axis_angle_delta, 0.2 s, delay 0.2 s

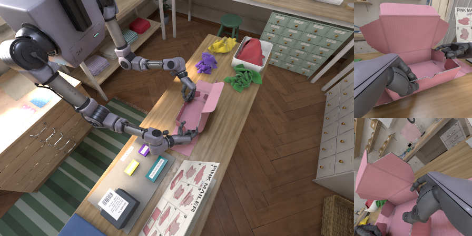R 597 -68 876, 8 98 -17, 97 -11 -20, 40, tips 15 9 124, 24 83 126, 5 44 74, -11 40 67, -27 38 60. L 516 108 860, 1 -58 -81, -99 9 -8, 0, tips 16 -37 124, 21 -50 125, 5 -50 125, -11 -50 121, -28 -48 109. Base. Camera 680 -464 1669, -19 46 -87, 94 35 -2

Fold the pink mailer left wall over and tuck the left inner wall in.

right position: -1.5 0.2 -0.6; rotation: 0.10 0.97 -0.23 2.3; gripper: 4.0; thumb: 0.0 0.0 0.0; index: 0.0 0.1 0.0; middle: 0.0 0.0 0.0; ring: 0.0 0.0 0.0; little: 0.0 0.0 0.0
left position: 0.3 -0.1 -0.4; rotation: 0.61 0.64 0.48 0.2; thumb: 0.2 -1.7 -0.6; index: 0.0 0.7 -0.3; middle: 0.0 0.1 -0.1; ring: 0.0 0.1 -0.1; little: 0.0 0.2 -0.1
base: 0.0 0.0 0.0
